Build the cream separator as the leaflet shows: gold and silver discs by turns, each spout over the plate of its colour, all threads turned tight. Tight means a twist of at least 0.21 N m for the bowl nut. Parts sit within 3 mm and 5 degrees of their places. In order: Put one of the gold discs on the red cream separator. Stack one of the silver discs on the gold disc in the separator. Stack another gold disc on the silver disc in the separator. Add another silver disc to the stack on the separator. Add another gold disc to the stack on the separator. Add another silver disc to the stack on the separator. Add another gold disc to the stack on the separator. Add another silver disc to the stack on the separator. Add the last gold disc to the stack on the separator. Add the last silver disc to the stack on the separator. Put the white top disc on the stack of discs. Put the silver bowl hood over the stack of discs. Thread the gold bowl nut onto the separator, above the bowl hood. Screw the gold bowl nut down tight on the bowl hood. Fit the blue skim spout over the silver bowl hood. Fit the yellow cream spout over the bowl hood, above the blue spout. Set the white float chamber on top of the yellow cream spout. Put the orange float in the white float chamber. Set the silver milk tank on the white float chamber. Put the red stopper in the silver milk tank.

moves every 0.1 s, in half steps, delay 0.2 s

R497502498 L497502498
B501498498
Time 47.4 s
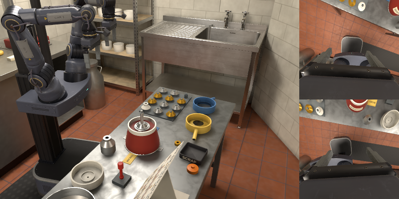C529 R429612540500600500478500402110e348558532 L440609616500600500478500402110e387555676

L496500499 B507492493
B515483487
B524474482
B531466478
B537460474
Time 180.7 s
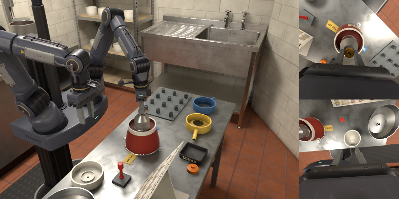C529 R438632448500600500454500411040e360558464 L487659505501600500505500600030e450563566

L496502502500612500510
L496502502500572500500
hold
hold
hold
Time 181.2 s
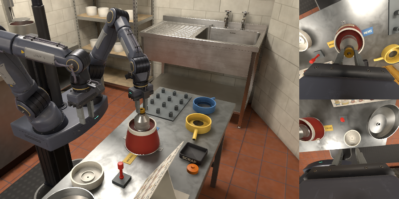C529 R438632448500600500454500411040e360558465 L487659505501600500579500561031e455565571

L499502502500500500500
hold
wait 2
L498500503500450500500
L498500503500400500500
L497500501500382500500
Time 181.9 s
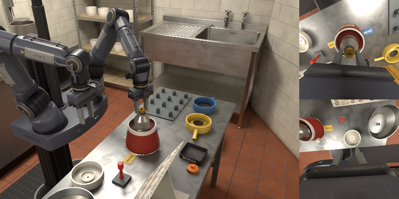C529 R438632448500600500454500411040e360558465 L487659505500600500577500564040e455565571

L499502502500378500500e487500462
L499502502500376500500
L499500502500378500500
L498500503500380500500
L498500503500380500500
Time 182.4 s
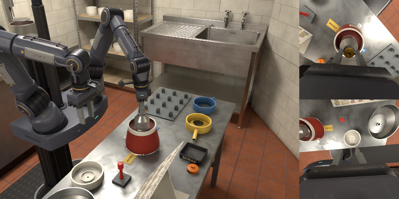C529 R438632448500600500454500411040e360558464 L487659505500600500477500597040e449562566

L496500502500378500500e484506460
L497500501500378500500
L497500501500378500500
L499502502500378500500
L499502502500376500500e482510452
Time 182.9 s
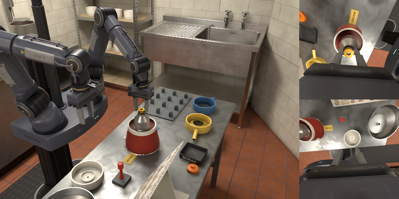C529 R438632448500600500454500411040e360558465 L487658505500600500403500523040e442561561

L498500503500378500500
L498500503500378500500
L498502503500378500500
L498502503500378500500e479520445
L498500503500378500500
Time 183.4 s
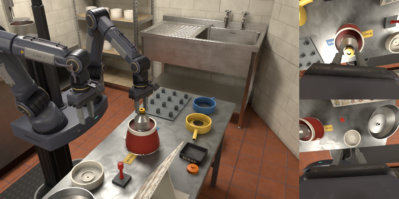C529 R438632448500600500454500411040e360558464 L487659505500600500446500416040e433561552

L497500501500382500500
L499500502500378500500
L498502503500378500500
L498502503500376500500e482532442
L498500503500380500500
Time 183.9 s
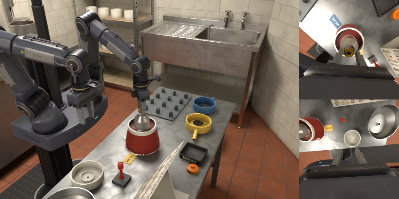C529 R438632448500600500454500411040e360558464 L487658505500600500553500415040e423564541

L499500502500380500500
L498502503500382500500
L498502503500378500500e489546442
L498500503500380500500
L499500502500388500481
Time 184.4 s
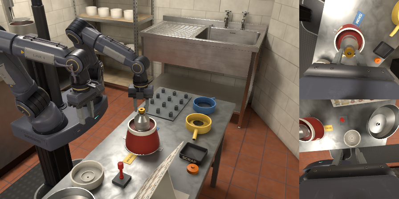C529 R438632448500600500454500411040e360558464 L487658505500600500599500511040e415572530

L498502503500426500500
L498502503
hold
hold
hold
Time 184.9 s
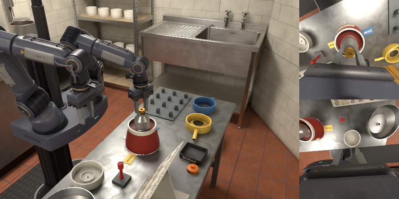C529 R438632448500600500454500411040e360558464 L487658505500600500579500561033e412576524

hold
hold
L496500502500550500500
L496500502500600500500
L496500502500622500500e544478527
L496500502500622500500
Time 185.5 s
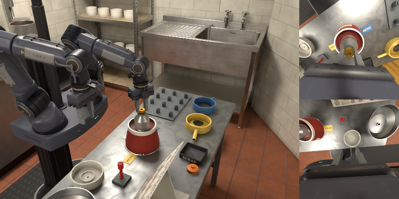C529 R438632448500600500454500411040e360558465 L487658505500600500591500540030e412575526

L496500502500622500500
L496500502499626502500
L496500502499626502500e551486528
L496500502500626500500
L496500502500622500500
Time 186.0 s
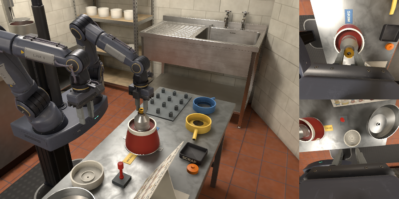C529 R438632448500600500454501411040e360558465 L488659505500600500577500436030e420567537

L496500502499622502500
L496500502499624502500
L496500502500624500500e549502521
L496500502500622500500
L496500502500622500500
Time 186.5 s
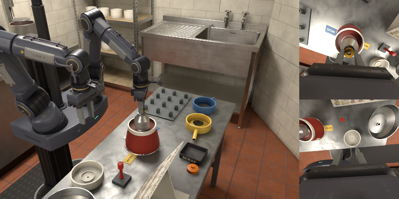C529 R438632448500600500454500411040e360558465 L488659505500600500475500403030e429562548

L496500502500622500500
L495500504500620500500
L495500504500622500500e542512509
L495500504500624500500
L496500502501622498500
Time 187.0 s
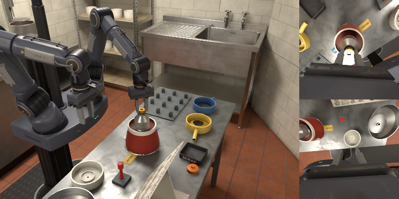C529 R438632448500600500454500411040e359558465 L487659505500600500400500491030e440561558

L496500502501622498500
L496500502500624500500
L498500503500622500500e537516506
L498500503500622500500
L498500503500622500500
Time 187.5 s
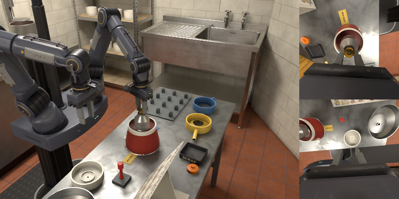C529 R438632448500600500454500411040e359558465 L487659505500600500440500580030e446562563

L498500503500622500500
L496500502500622500500
L496500502500622500500e535518502
L496500502500614500510
L496500502500570500500
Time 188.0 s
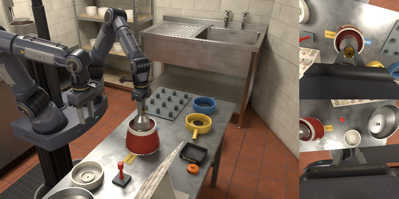C529 R438632448500600500454500411040e359558465 L487659505500600500556500583030e454564569

L496500502500528500500
hold
hold
hold
hold
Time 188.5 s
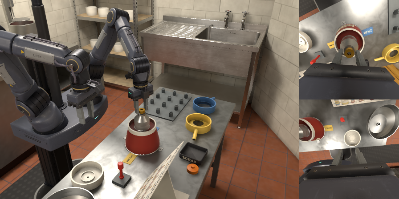C529 R438632448500600500454500411040e359558465 L487659505500600500579500561040e455565571

hold
hold
hold
L499502502
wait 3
L497500501500450500500
L497500501500400500500
L497500501500380500500e486500467
L499502502500380500500
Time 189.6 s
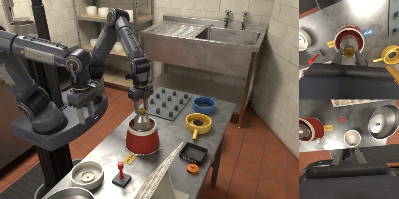C529 R438632448500600500454500411040e360558465 L487659505500600500562500579040e454564569

L499502502498380499500
L498502503500378500500
L496500502500378500500
L496500502500380500500e482502459
L498500503500380500500
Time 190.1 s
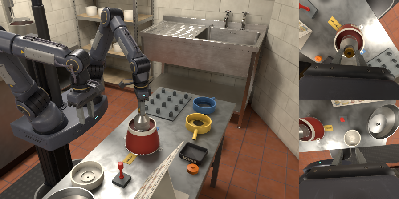C529 R438632448500600500454500411040e360558465 L487659505500600500456500590040e447562564

L499500502500380500500
L499502502500376500500
L499502502500376500500
L498502503500380500500e481510453
L498500503500380500500
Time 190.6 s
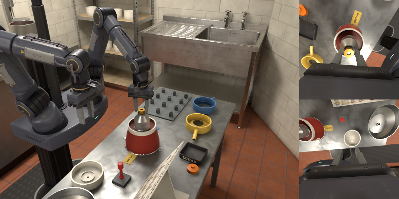C529 R438632448500600500454500411040e360558464 L487659505500600500400500499040e440561558

L496500502500380500500
L498500503500380500500
L498502503500378500500
L499502502500378500500e480522443
L499502502500378500500
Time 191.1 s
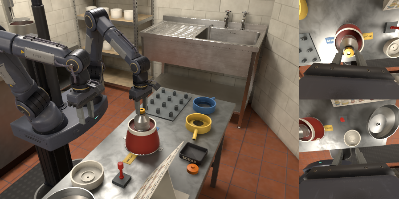C529 R438632448500600500454500411040e360558464 L487659505500600500456500410040e431561550

L497500501500380500500
L498500503500380500500
L498502503500380500500e483532443
L498502503500378500500
L498502503500380500500
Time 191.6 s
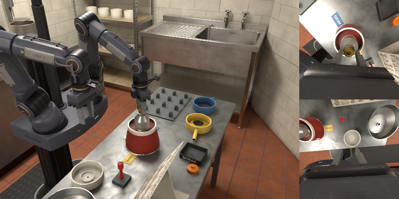C529 R438632448500600500454500411040e360558464 L487659505500600500563500422040e422566538

L498500503500382500500
L498500503500380500500e488544446
L499502502498380499500
L499502502500386500481
L498502503500428500500
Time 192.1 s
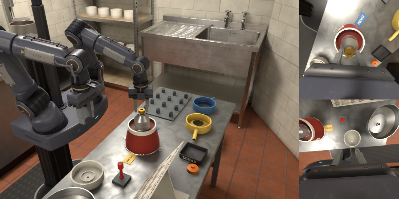C529 R438632448500600500454500411040e360558464 L487659505500600500598500522040e413574527

hold
L498500503500496500500
L498500503
hold
hold
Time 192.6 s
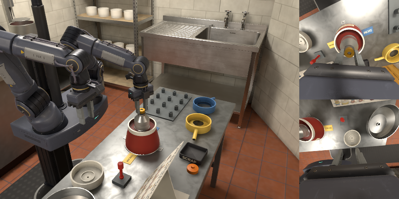C529 R438632448500600500454500411040e360558465 L487659505500600500579500561030e412576524

hold
L496500502500550500500
L496500502500600500500e538484519
L496500502500624500500
L496500502500624500500
L496500502500624500500
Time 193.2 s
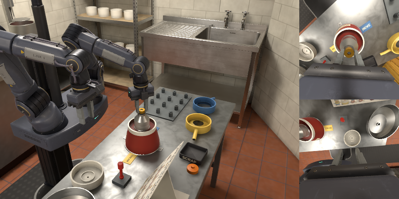C529 R438632448500600500454500411040e360558465 L487659505500600500598500520030e415572529

L496500502500624500500
L496500502500624500500e550488526
L496500502500626500500
L496500502500622500500
L497500501500624500500
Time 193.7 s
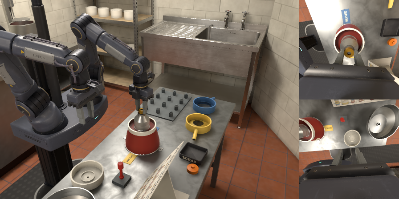C529 R438632448500600500454500411040e360558465 L487659505500600500561500420030e423565541

L497500501500624500500
L497500501500624500500e548502518
L497500501500622500500
L497500501500624500500
L497500501500622500500
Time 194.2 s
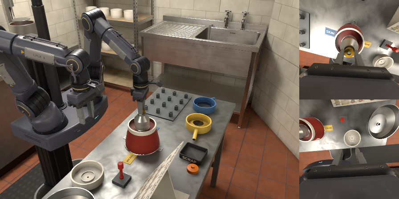C529 R438632448500600500454500411040e360558465 L487659505500600500465500406030e431562549

L497500501500624500500
L497500501500624500500e542512509
L497500501500622500500
L497500501500622500500
L497500501500622500500
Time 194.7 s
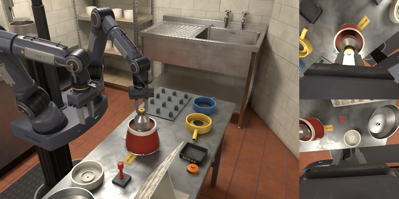C529 R438632448500600500454500411040e360558465 L487659505500600500400500503030e441561559

L496500499500622500500
L496500499500622500500
L494500501500620500500e534516504
L494500501500620500500
L494500501500620500500
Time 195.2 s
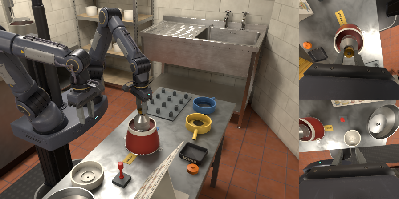C529 R438632448500600500454500411040e360558465 L488659505500600500460500592030e449563565

L494500501500620500500
L496500502500622500500
L496500502499612502510e533518501
L496500502500570500500
L496500502500528500500
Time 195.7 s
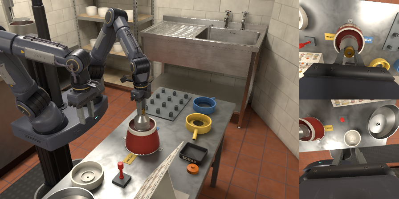C529 R438632448500600500454500411040e359558465 L488659505501600500564500577030e455565570

hold
L499500502
L499500502500500500500
hold
hold
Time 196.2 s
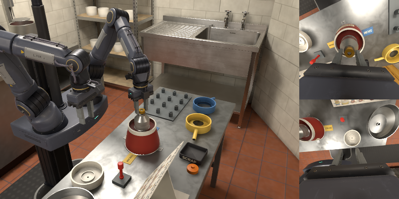C529 R438632448500600500454500411040e360558465 L487659505500600500579500561040e455565570

L496502502500450500500
L497502501500400500500
L497500501500378500500
L499500502500378500500
L498502503500378500500
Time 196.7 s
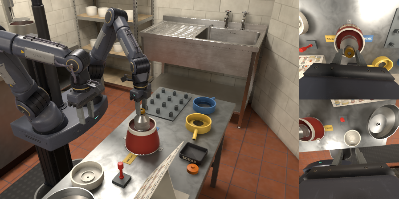C529 R438632448500600500454500411040e360558465 L487659505500600500544500590040e453564569

L499502502500378500500e484502463
L499500502500378500500
L497500501500380500500
L498502503500378500500
L498502503500378500500
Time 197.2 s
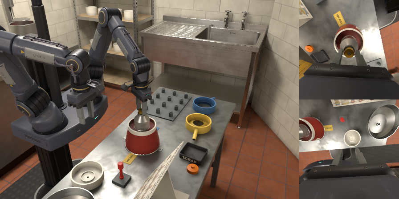C529 R438632448500600500454500411040e360558465 L487659505500600500429500571040e446562563

L498500503500380500500e481506456
L497500501500378500500
L497500501501376498500
L498502503500380500500
L498502503500380500500
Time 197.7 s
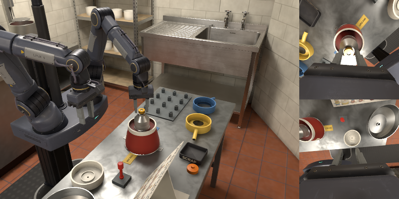C529 R438632448500600500454500411040e360558465 L487659505500600500403500477040e439561557

L498502503500378500500e481516449
L498500503500378500500
L498500503500378500500
L499502502500380500500
L499502502500378500500e479528442
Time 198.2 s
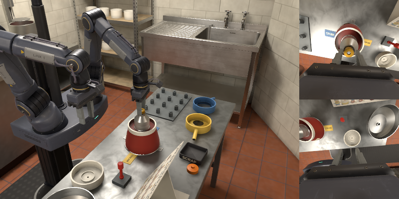C529 R438632448500600500454500411040e360558464 L487659505500600500477500403040e431562549

L498500503500380500500
L498500503500378500500
L498502503500378500500
L499502502500378500500
L498502503500380500500e486542442
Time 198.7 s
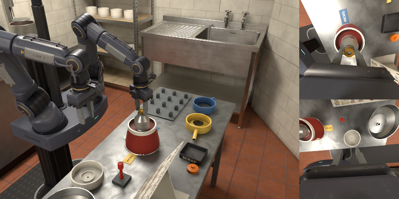C529 R438632448500600500454500411040e360558464 L487659505500600500578500438040e422566538

L498500503500378500500
L498500503501378498500
L499502502501388498481
L499502502500430500500
hold
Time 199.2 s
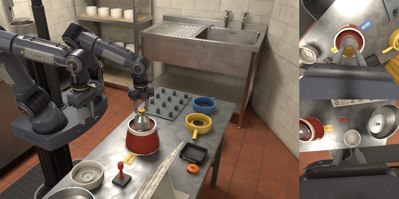C529 R438632448500600500454500411040e360558464 L487659505500600500590500543040e414574527

L498502503498496499500
hold
hold
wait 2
L495502504500550500500
L495502504500600500500e538484519
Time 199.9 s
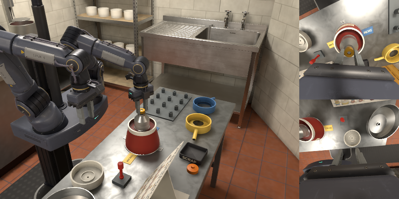C529 R438632448500600500454500411040e360558465 L488659505501600500579500561030e412576524

L495502504500624500500
L496502502502622501500
L496502502502624501500
L496502502500624500500
L498502503499624502500e550486529
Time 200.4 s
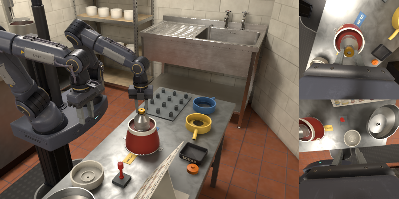C529 R438632448500600500454501411040e360558465 L487659505501600500597500476030e418568534

L498502503499622502500
L498502503500622500500
L498502503500624500500
L499502502500622500500
L499502502500622500500e549504516
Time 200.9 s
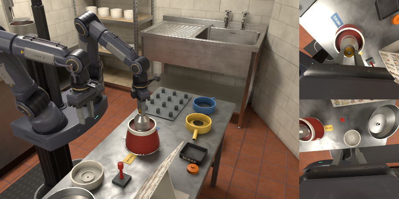C529 R438632448500600500454501411040e360558464 L487659505501600500519500402030e427563546

L497502501500622500500
L497502501500622500500
L497500501500622500500
L497500501500624500500
L497500501500622500500e543512507
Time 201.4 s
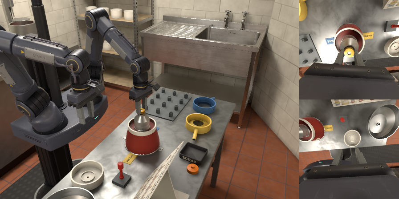C529 R438632448500600500454500411040e360558464 L487659505500600500420500440030e437561555

L496500499500620500500
L496500499500624500500
L496500499500624500500
L496500499500620500500
L496500499500622500500e538516504
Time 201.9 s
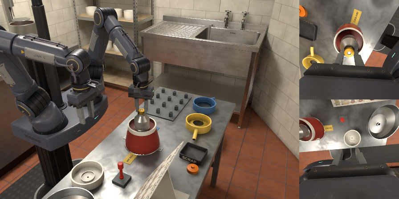C529 R438632448500600500454500411040e360558465 L488660505500600500411500546030e445562562

L496500499500622500500
L494500501500622500500
L494500501500624500500
L494500501500624500500
L494500501502620501500e534520499
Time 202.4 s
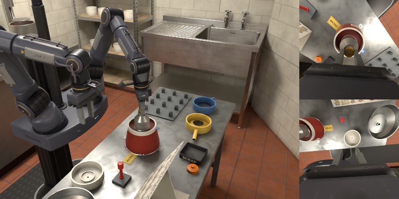C529 R438632448500600500454500411040e359558465 L488660505501600500491500600030e450563566

L494500501502614501500
L494500501502570501500
L494500501500528500500
hold
hold
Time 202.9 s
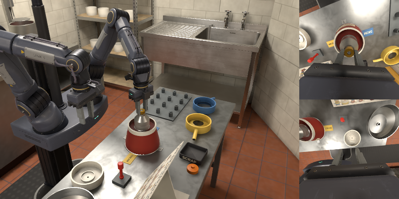C529 R438632448500600500454500411040e359558465 L488660505500600500578500562030e456565570

L496500502502502501514
hold
hold
hold
L496500502
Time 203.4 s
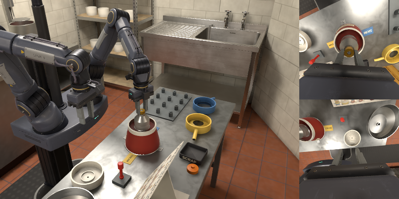C529 R438632448500600500454500411040e359558465 L487660505500600500579500562037e456565570

hold
L498498503
L498484503
L503466507
L520458523
L546464546500496500500
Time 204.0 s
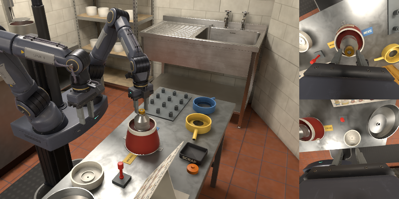C529 R438632448500600500454500411040e360558465 L487657505500600500579500561044e455565571

L569482569500470500500
L585498584500440500484
L587510585498418499500
L577516576498410499500
L569520569500406500500e526518484
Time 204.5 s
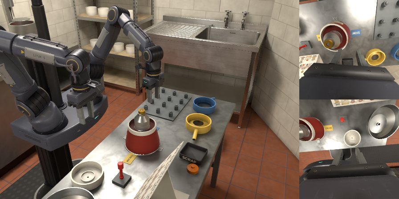C529 R438632448500600500454500411040e360558464 L504651520500600500558500582044e455564579

L566522564500406500500
L561522560501408498500
L559522559501406498500
L555522554500408500500
L552524555500410500500
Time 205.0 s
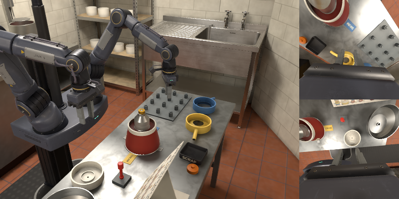C529 R438632448500600500454500411040e360558465 L524657539500600500467500594028e460567579

L552524555500410500500
L553526553500410500500
L555528554500408500500
L555530554500410500500e552550470
L559534559501408498500
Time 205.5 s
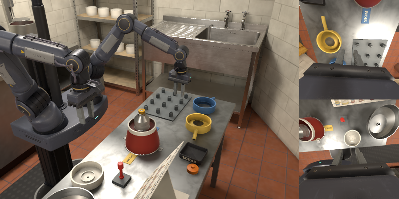C529 R438632448500600500454500411040e359558465 L539663553500600500407500537028e468573576

L562538561501410498500
L568546568500412500500
L572556573500418500500
L568570570500442500500
L556574560499472497500
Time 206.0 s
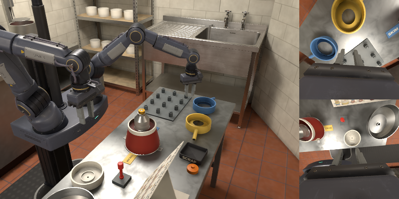C529 R438632448500600500454500411040e359558465 L558675571499600500410499457028e482589575

L533566537499490497500
L509552516
L497528501
hold
hold
